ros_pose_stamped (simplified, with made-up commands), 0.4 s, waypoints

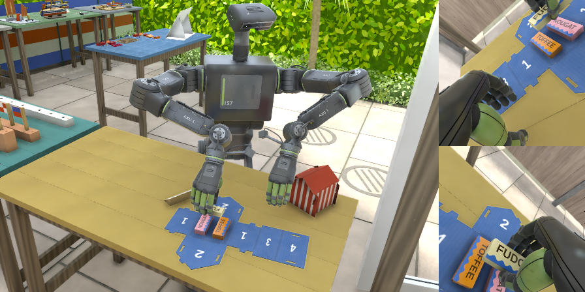R 584 -145 882, 0 1 -100, 91 -41 0, 31, tips 14 24 124, 21 70 125, 4 70 125, -12 70 123, -28 68 109. L 525 67 879, 0 0 -100, -87 50 1, 47, tips 15 -16 124, 21 -78 126, 4 -78 125, -13 -78 122, -28 -81 109. Base. Camera 1516 -239 1578, -88 10 -46, 9 99 5
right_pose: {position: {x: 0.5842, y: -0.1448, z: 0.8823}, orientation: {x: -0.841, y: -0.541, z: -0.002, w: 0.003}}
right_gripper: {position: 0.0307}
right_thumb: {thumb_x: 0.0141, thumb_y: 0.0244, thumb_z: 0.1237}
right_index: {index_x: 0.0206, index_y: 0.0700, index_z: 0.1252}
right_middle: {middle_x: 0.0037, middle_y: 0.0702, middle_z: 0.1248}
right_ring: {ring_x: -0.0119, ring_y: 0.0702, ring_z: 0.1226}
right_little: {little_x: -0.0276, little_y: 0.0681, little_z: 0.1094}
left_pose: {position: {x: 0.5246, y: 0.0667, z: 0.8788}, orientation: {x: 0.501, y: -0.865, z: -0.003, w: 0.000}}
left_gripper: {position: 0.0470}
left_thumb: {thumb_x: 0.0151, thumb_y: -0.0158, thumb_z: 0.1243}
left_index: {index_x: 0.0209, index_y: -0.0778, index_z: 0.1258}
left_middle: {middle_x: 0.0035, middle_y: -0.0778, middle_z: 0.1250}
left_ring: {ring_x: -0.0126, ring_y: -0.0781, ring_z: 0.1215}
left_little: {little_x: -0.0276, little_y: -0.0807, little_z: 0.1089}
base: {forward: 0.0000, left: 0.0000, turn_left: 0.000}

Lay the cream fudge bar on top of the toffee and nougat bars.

right_pose: {position: {x: 0.5859, y: -0.1382, z: 0.8619}, orientation: {x: -0.843, y: -0.538, z: -0.002, w: 0.003}}
right_gripper: {position: 0.0158}
right_thumb: {thumb_x: 0.0150, thumb_y: 0.0365, thumb_z: 0.1208}
right_index: {index_x: 0.0204, index_y: 0.0624, index_z: 0.1235}
right_middle: {middle_x: 0.0039, middle_y: 0.0663, middle_z: 0.1234}
right_ring: {ring_x: -0.0120, ring_y: 0.0677, ring_z: 0.1223}
right_little: {little_x: -0.0275, little_y: 0.0687, little_z: 0.1094}
left_pose: {position: {x: 0.5246, y: 0.0667, z: 0.8786}, orientation: {x: 0.501, y: -0.865, z: -0.003, w: 0.000}}
left_gripper: {position: 0.0473}
left_thumb: {thumb_x: 0.0153, thumb_y: -0.0158, thumb_z: 0.1243}
left_index: {index_x: 0.0209, index_y: -0.0786, index_z: 0.1258}
left_middle: {middle_x: 0.0036, middle_y: -0.0771, middle_z: 0.1250}
left_ring: {ring_x: -0.0125, ring_y: -0.0786, ring_z: 0.1216}
left_little: {little_x: -0.0274, little_y: -0.0809, little_z: 0.1097}
